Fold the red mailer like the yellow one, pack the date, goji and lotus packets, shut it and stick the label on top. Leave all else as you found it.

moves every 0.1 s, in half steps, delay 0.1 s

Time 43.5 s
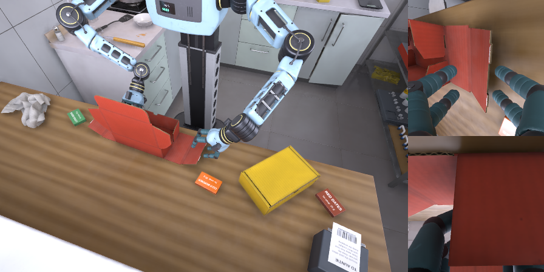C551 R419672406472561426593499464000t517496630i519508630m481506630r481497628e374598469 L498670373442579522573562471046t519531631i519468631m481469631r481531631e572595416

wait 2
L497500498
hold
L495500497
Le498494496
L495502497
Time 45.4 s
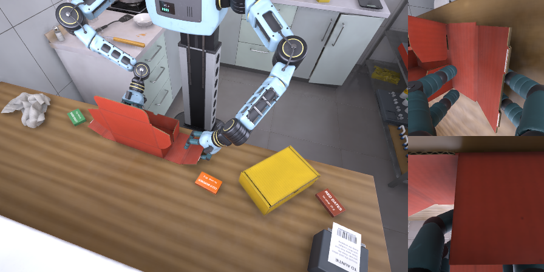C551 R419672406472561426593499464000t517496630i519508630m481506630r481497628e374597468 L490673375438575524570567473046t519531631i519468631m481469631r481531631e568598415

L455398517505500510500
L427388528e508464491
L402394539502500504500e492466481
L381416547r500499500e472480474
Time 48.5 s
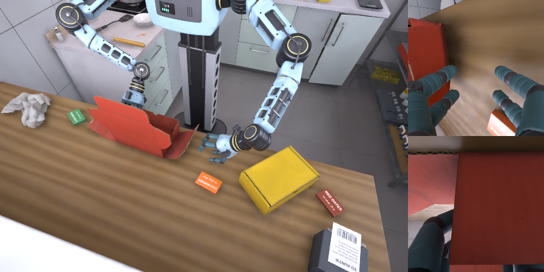C551 R419672406471561426593500464000t517496630i519508630m481506630r481497628e374597468 L504671370434571526566571474046t519531631i519468631m481469631r481531631e571597416

hold
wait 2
R496512500500500500500 L493462503
R496510500503500499500 L485424510498500496500
R496508500504500498500 L460390525494500483500e535436504
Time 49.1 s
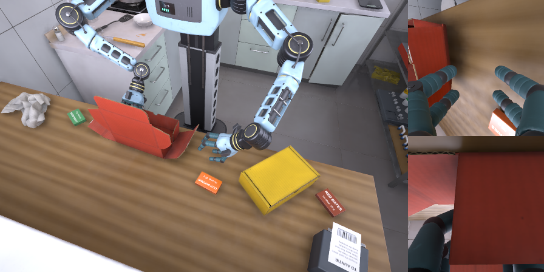C551 R419672406472561426593499464000t517496630i519508630m481506630r481497628e374597468 L503667371434571525566570474046t519531631i519468631m481469631r481531631e573595417

R497508498505500499500 L432384543487500467500e524436498
R495506497505500499500 L404402563481502449500e496440479
R494506499507500497500 L389434573477502437500
R496504500507500497500 L391482577472500430500
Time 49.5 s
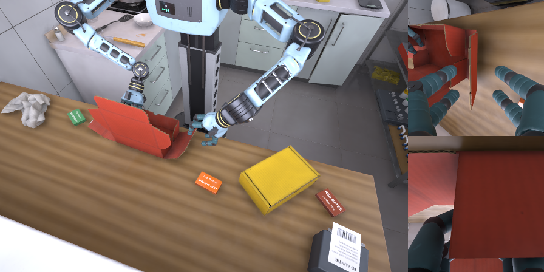C551 R419672406473564428593500464000t517496630i519508630m481506630r481497628e373596468 L491651379454587519580550468046t519531631i519468631m481469631r481531631e574585415

R496504500507500497500 L400522573470498429500
L424552557473498437500
L445564537477498449500
R498506499503502499500 L470558519485500467500
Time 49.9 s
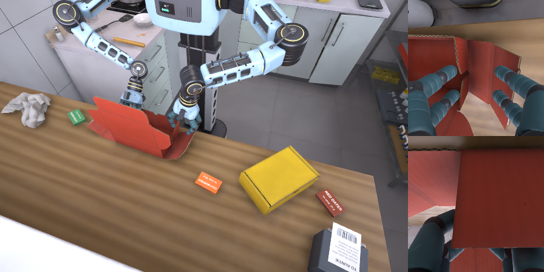C551 R418672406474566430593499464000t518496630i519508630m481506630r481497628e373595468 L478657389488599505592513464046t519531631i519468631m481469631r481531631e557586405

L484546507
L495528501
hold
hold
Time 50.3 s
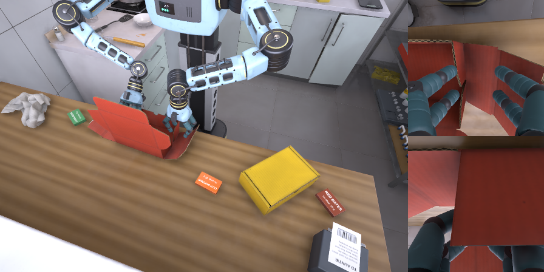C551 R418672406473566430593499464000t518496630i519508630m481506630r481497628e373595468 L477663390495600502593505463046t519531631i519468631m481469631r481531631e551588404

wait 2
R497506501503500499500t501522486i500468478m500469477r500528480 L500502500
R497506501504500498500t501516491i500475486m500476485r500521487 L501504498
R497506501505500499500t501511495i500483492m500484491r500513493 L499506497500498500500
R499504502507500497500t501508496i500487494m500488494r500509496 L499504495
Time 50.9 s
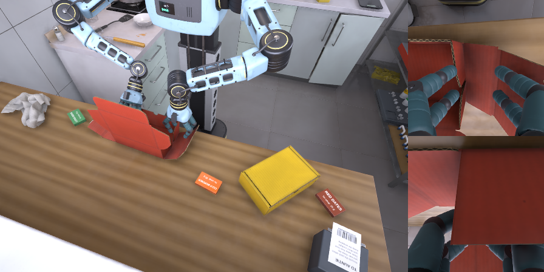C551 R418672406474567431593499464000t518496630i519509630m481505630r481497628e373594468 L477663389495600502593505463046t519531631i519468631m481469631r481531631e551589404

Rt501507497i500490496m500491496r500505498 L497504493
Rt501505498i500492497m500493497r500503499 L496504491
R500506500t501504498i500494498m500495498r500501500 L496502491
Rt500504499i500495499m500496499r500500501 L495502492
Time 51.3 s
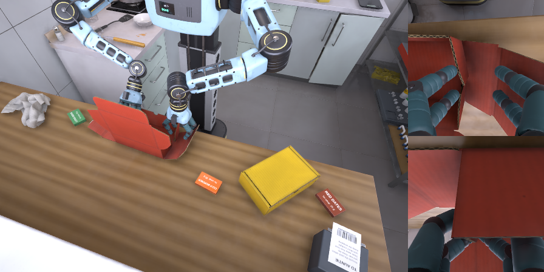C551 R418671406474569432593499464000t518495631i519510630m481506630r481497628e372594468 L476664388495600502593505464046t519531631i519469631m481469631r481531631e551589403

Rt500503499i500496499m500497499r500499501
Rm500498500
Ri500497499m500499500r500499501
Rr500498501 L500500500
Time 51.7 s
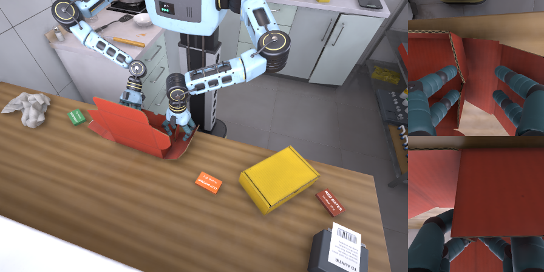C551 R418671406474569432593499464000t518494631i519510631m481506630r481496629e372594468 L476664387495600501593505464046t519531631i519469631m481469631r481531631e550589403

Rt501503499m501500500
hold
hold
Rm500501501r500497502
hold
Rt500502499i501497499 L502500501
Ri501497499
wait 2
L499500502
L495500501497500501500t500495500i500505500m500505500r500495500
L485498502487500502500
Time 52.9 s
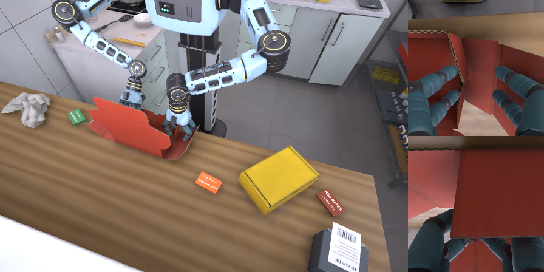C551 R419671406474569432593499464000t518494631i519510631m481506631r481495629e372594468 L476665387495600501593505464044t519530631i519469631m481470631r481531631e550589403

L476498504477500503500t500495500i500505500m500505500r500495500
L466498505467500504500t500495500i500505500m500505500r500495500
L468500507461500507500t500495500i500505500m500505500r500495500
L473502507459500510500t500495500i500505500m500505500r500495500e492498498
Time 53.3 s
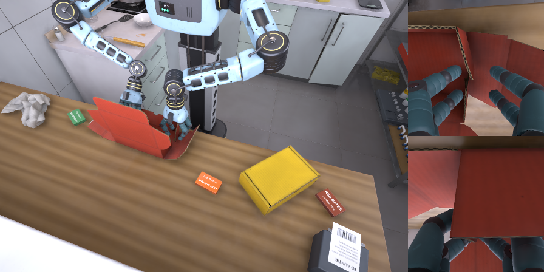C551 R418671406474569432593499464000t518494631i519510631m481506631r481495629e372594468 L472664387493599486593501464031t519523631i519476631m481476631r481524631e548589403

L480502509458500512500t500495500i500505500m500505500r500495500e500502500
L489504510459500515500t500495500i500505500m500505500r500495500
L494506510459500515500t500495500i500505500m500505500r500495500
L497508510460500516500t500495500i500505500m500505500r500495500
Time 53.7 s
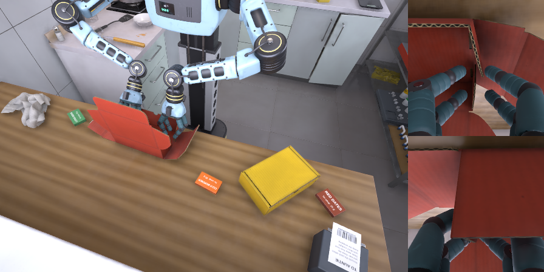C551 R418671406474569432593499464000t518494631i519510631m481506631r481495629e372594468 L469665388486592464593499464019t519517631i519481631m481482631r481519631e549590403

L498508511463500515500t500495500i500504500m500505500r500495500
L499506509468500514500t500495500i500504500m500505500r500495500
L499504506476500509500t500495500i500504500m500505500r500495500
L500502504485500505500t500495500i500504500m500505500r500495500
